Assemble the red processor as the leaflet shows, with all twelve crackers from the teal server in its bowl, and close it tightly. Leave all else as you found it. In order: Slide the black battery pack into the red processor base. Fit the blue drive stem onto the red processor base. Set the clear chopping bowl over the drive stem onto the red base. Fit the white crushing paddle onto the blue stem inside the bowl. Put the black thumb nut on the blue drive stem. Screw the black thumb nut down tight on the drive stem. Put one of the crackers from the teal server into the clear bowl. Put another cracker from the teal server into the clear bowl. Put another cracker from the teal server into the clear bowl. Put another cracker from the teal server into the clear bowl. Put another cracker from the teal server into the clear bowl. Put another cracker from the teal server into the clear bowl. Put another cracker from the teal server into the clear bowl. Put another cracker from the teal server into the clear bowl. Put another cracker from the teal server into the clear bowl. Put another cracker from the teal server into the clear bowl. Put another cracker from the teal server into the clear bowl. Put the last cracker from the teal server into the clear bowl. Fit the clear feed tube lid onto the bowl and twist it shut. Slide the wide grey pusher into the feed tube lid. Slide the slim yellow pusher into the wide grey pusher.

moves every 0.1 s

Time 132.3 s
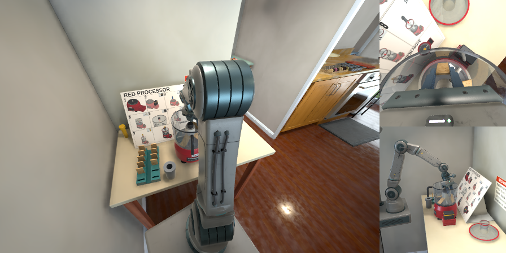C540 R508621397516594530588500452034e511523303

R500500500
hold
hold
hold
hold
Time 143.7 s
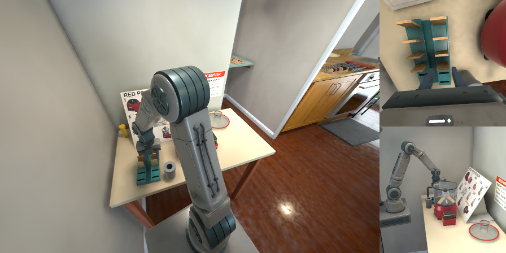C540 R448648355500600500598500521044e493528310

hold
R500500500
hold
hold
hold
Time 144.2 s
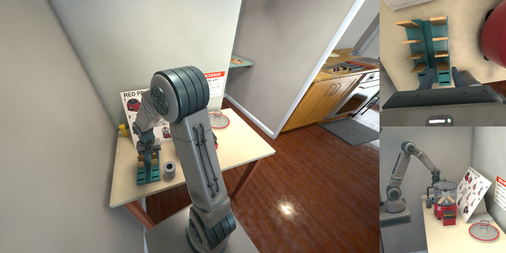C540 R448648355500600500598500521044e493528310

R500507499
R500514499499500500500
R500515499
R500510500
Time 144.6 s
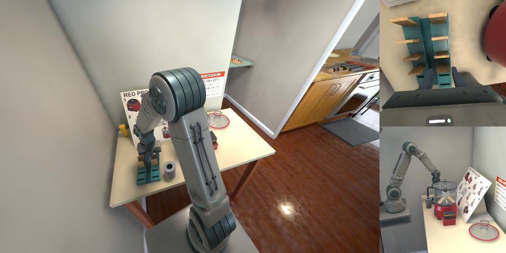C541 R448652355500600499598500521044e491529312

R501505500
hold
hold
R500500500500500500488
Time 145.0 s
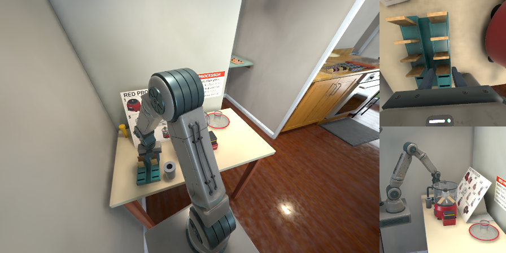C540 R448653355500600499598500521044e491530313

hold
hold
hold
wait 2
R500485500
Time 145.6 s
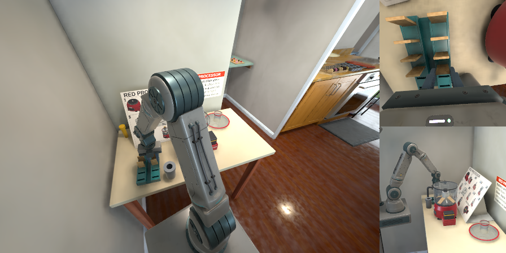C540 R448653355500600499598500521034e491530313

R500469499
R501453498498504499500
R501446498495508499500
R502442500494510499500
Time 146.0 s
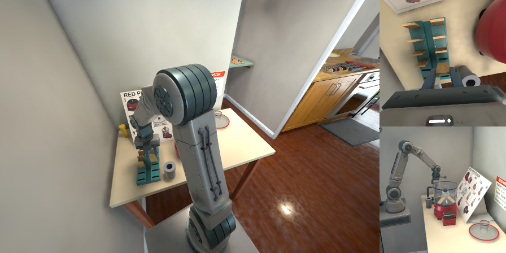C540 R448637354501600497599500516034e496525305

R505442501494509499500
R511444503494509499500
R518447507494510500500
R527451511494510500500
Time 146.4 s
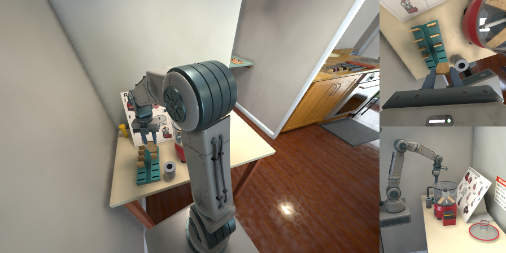C540 R452614356500599489600500503034e502523297

R534455514494509500500
R538460515494509500500
R541463517494510500500
R541463517494510500500
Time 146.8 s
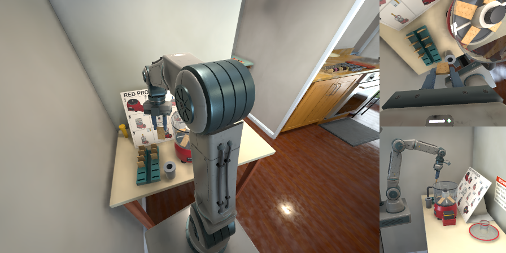C540 R467597361498598481599500489034e507522295

R540463517494509500500
R540464517494509501500
R541467517495509501500
R538481516495508501500
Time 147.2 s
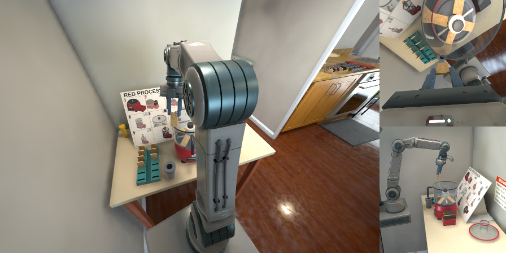C540 R484582368493596474597500476034e509522298

R533499514496508500500
R522524511495508501500
R513543506495509501500
R505554502495509502500
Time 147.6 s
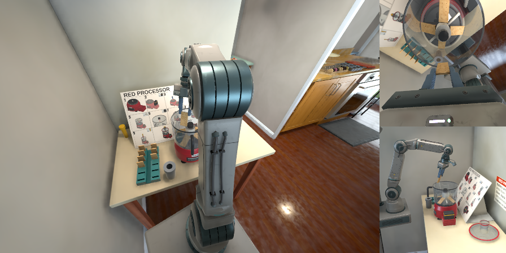C540 R494589372488594468594500465034e510523304

R501557500495509502500
R499556500496509502500
R498552500496508502500
R499540500498505501500
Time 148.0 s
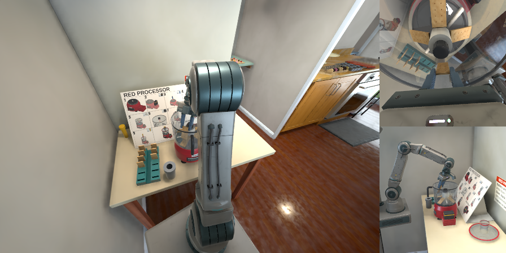C540 R494611372481591464588500453034e510526311

R500526500
R500512500
R500504500500500500507
hold
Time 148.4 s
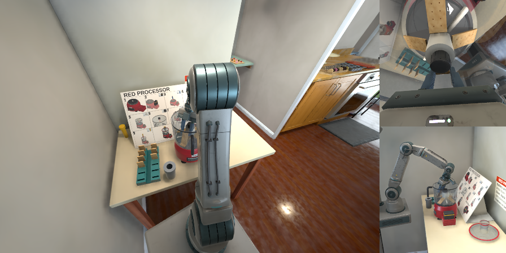C540 R494619372480591464588500452041e509527314

R500500500
hold
hold
R500486500501499500500
R500471499501498500500
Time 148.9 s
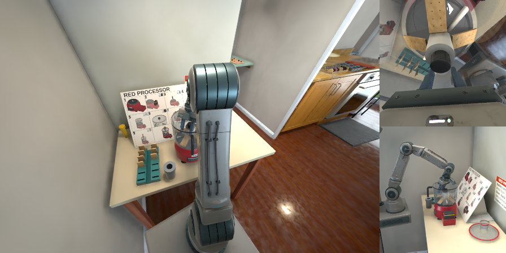C541 R494617372480591464588500452041e509527313

R498456495503495499500
R495452490504492498500
R487457480505490497500
R480469469505490498503
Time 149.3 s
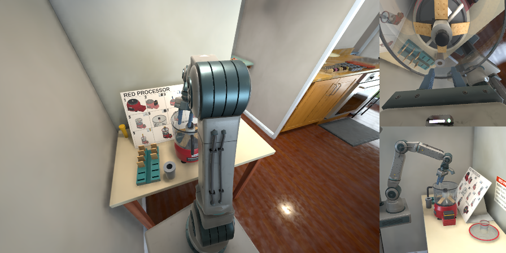C540 R491599368486593467592500461041e510523302

R475488460505490498500
R472504457505491498500
R469516459505491498500
R466521463505490499500
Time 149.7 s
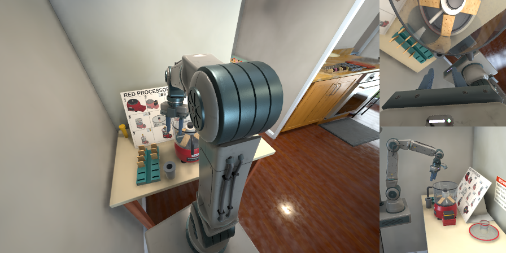C540 R480599352493596473596500473044e511520287

R462523470505490499500
R457523478505490499500
R453523488506490500500
R450523497506490500500
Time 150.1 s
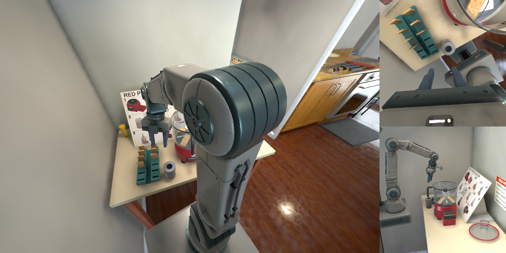C540 R463608343498598480599500488044e509520285

R450522505506491500500
R450524510505491500500
R454528513506491501500
R459534513506490501500
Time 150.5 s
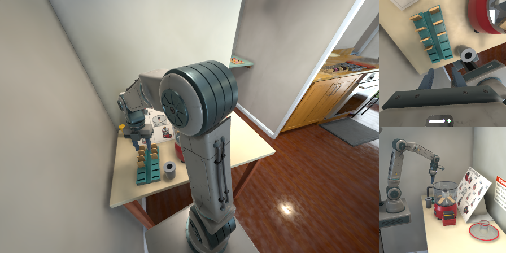C540 R443618346501599488600500501044e500523297

R466541511506490501500
R473547510506491501500
R482549507506491501500
R489547505505492501500e482513521
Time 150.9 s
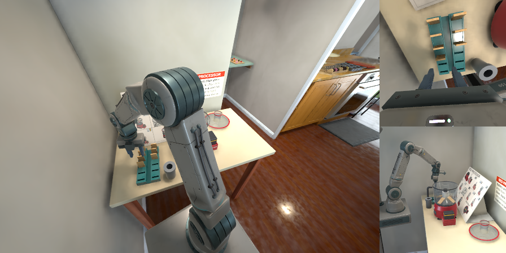C540 R431637350501600496599499515044e489528308

R495537503504494501500e488510516
R499525502503496501500
R501511501
hold
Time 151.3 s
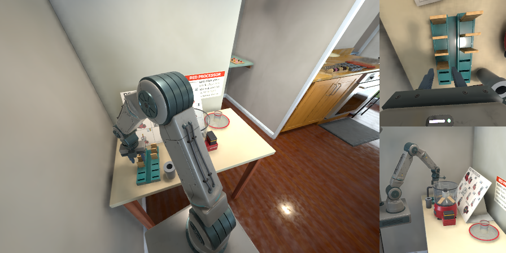C540 R430648351500600500598500521044e485531313

hold
hold
R500500500
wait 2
R500507501500499500500
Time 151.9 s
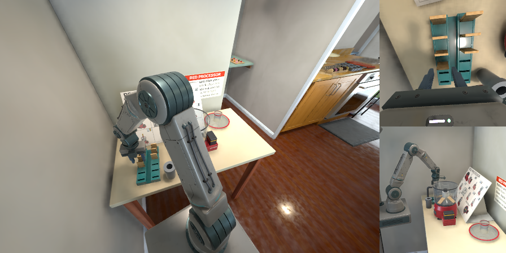C540 R430648351500600500598500521044e485531313

R500514501
R500515501
R500511500
hold
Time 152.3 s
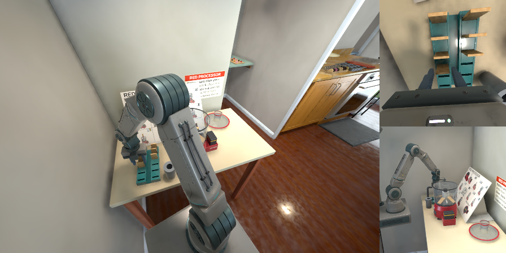C540 R430653351500600500598500522044e483533315

hold
hold
R500500500500499500488
hold
hold
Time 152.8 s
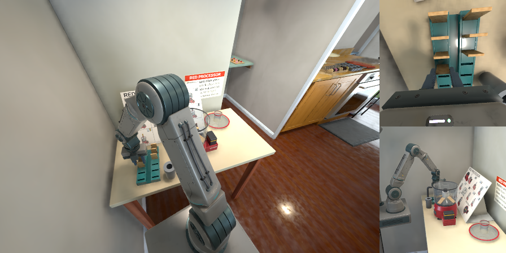C540 R430653351500600500597500523034e483533315

hold
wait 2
R500487500
R501474501500501500500
R506464503501503501500
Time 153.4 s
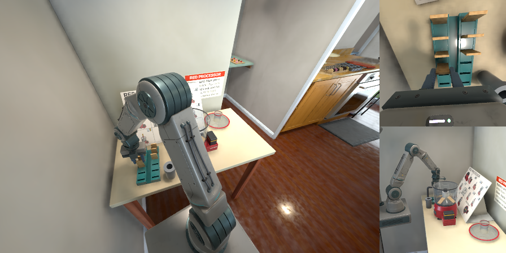C540 R430648351500600500597500523034e485532313

R511462507503505501500
R517456511504507501500
R520450513505509501500
R523447514505509501500
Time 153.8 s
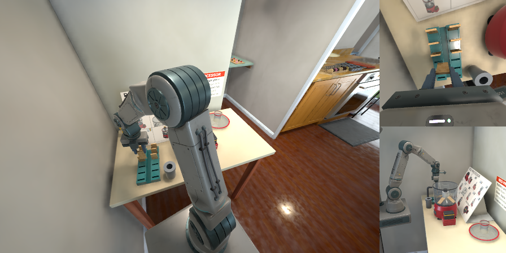C540 R436631355499600505599500513034e494525303

R525448515505509500500
R527449517505509500500
R528450518505510500500
R530451519505510500500
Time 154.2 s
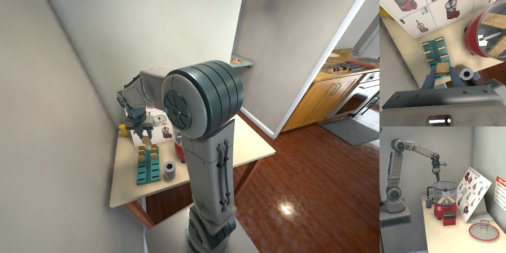C540 R447610361499599513600501500034e503521292

R532453520505509499500
R535456522505509499500
R538459523505509499500
R542464525506509499500
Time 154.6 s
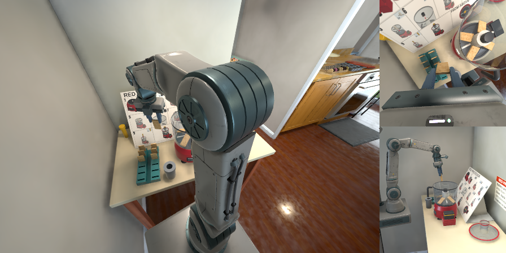C540 R461591370502598520599500487034e508520286

R544470527506509499500
R547481529505510499500
R550493530505510499500
R549510530505509498500
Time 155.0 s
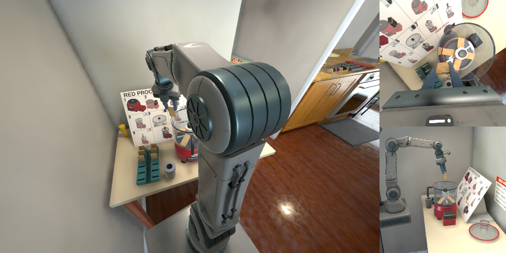C540 R480583381506596526596501474034e511520285

R546523528505509498500
R541536525505510498500
R536542522506510498500
R531547519506509498500
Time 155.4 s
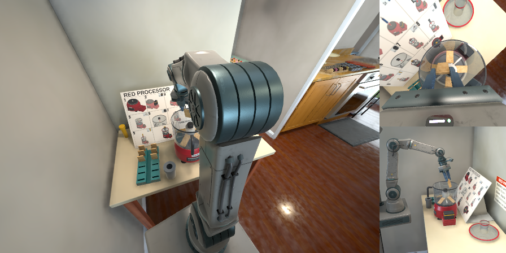C540 R498596391513594532592500461034e511520289

R527548516505509498500
R521543512504507498500
R515535509503505498500
R507526504502503499500
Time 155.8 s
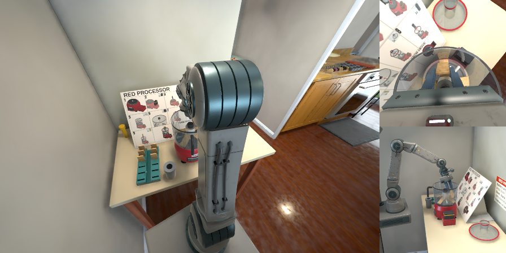C540 R507613396519592535588500452034e509522297

R502521501
R500512500
R500505500500500500507
R500500500
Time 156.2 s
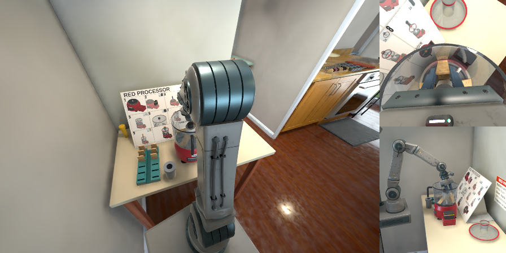C540 R507619397519591536587501451042e509522299

hold
hold
R500500500
hold
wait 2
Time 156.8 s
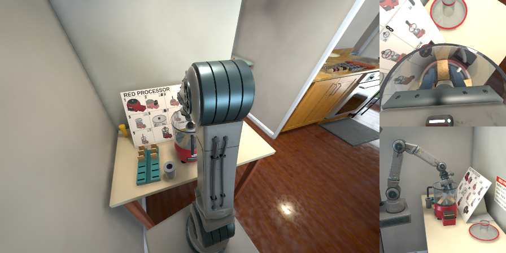C540 R507619397519591536587501451041e509522299

R499489500
R497478499499499500500
R490469494498496501500
R482466490497493501500
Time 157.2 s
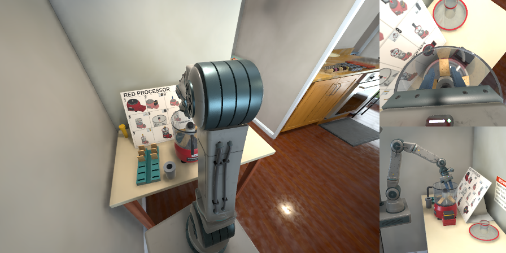C540 R505610395518592535589500454041e510522296

R472462485495491502500
R464460481494490502503
R458464478494489502500
R453472475494488502500
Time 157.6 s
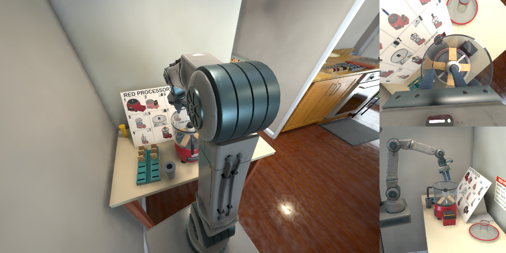C540 R490594388510595530595500467044e510520289

R449485473493488502500
R448499473493489502500
R450516474493489502500
R455529476493489501500
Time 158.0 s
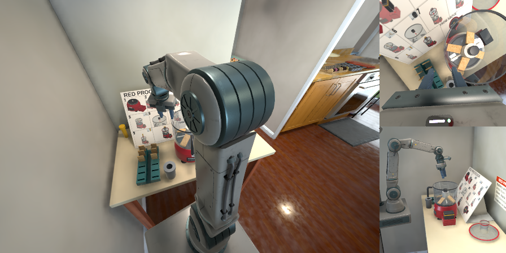C540 R469596377504598522599500483044e509520288

R462540479493489501500
R467547483494489501500
R473552485494489501500
R476554486493489500500
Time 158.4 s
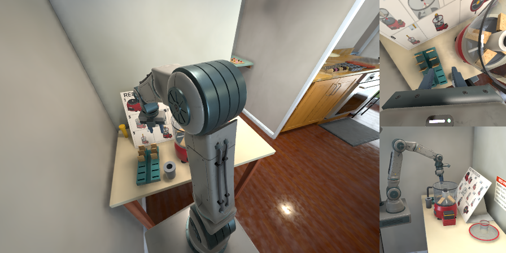C540 R456615370500599513600500499044e503522295

R479556488493489500500
R482556490494488500500
R485555491494489500500
R487551491494490499500e483515534
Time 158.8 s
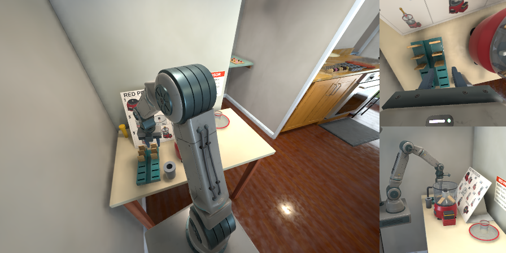C540 R449638366500600504599500514044e496526308

R489540494496492499500
R493527496497495500500
R497513497499497500500
hold
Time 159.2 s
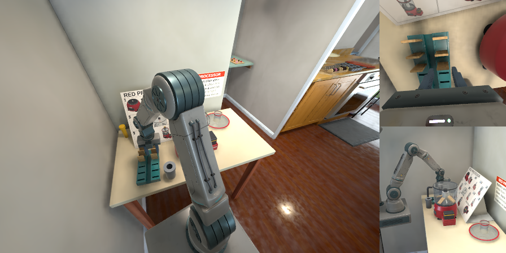C540 R446648364500600500598500522044e491531316

R500500500500500500500
hold
hold
R501507501
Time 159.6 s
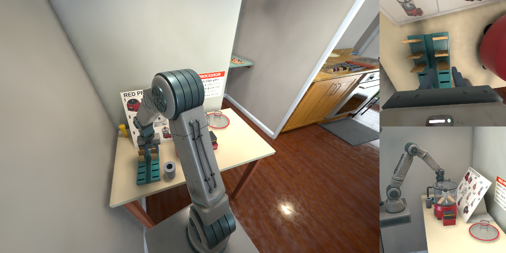C540 R446648364500600500598500521044e491531316

R501514501
R501515500
R500510500
hold
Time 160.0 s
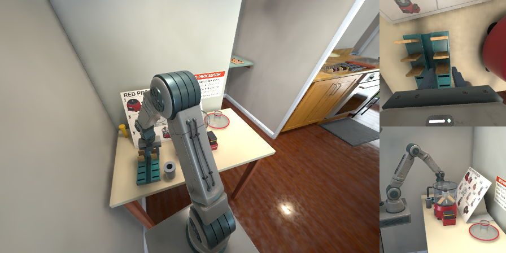C540 R446653364500600500598500521044e490533319

hold
R500500500
R500500500500500500488
hold
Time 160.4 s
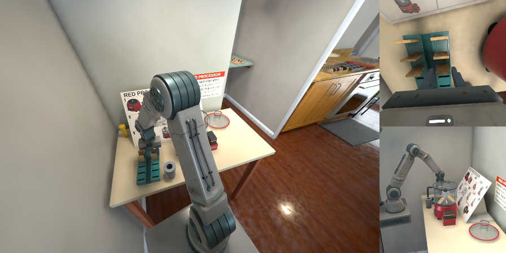C540 R446653365500600500598500521034e489533319

hold
hold
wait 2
R501487500
R501473500499499500500
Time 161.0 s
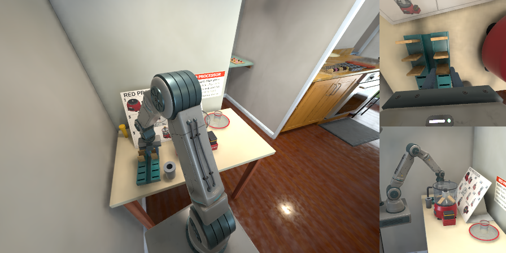C541 R446650364500600500598500521034e490532318

R504461500498496500500
R508456500497493500500
R511450501496491499500
R513445501495489498500
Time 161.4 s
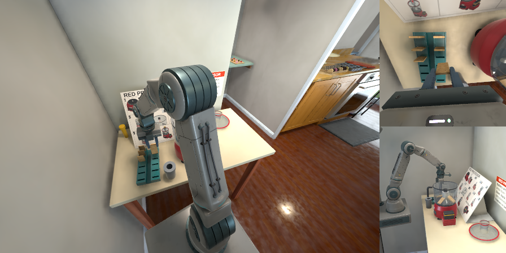C540 R450632365501600495595500531034e496527311

R514442502494488497500
R515442502494488497500
R518443503494488497500
R520444503495489497500
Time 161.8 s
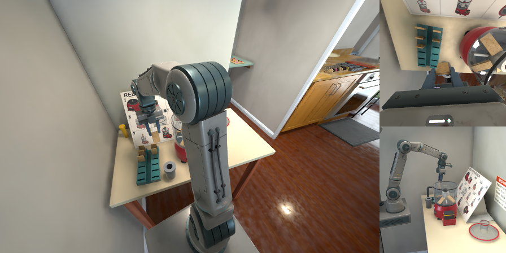C540 R456608366506599488588500547034e501524305

R524446504495489497500
R528448506495488497500
R535453508495488496500
R542460510495488496500
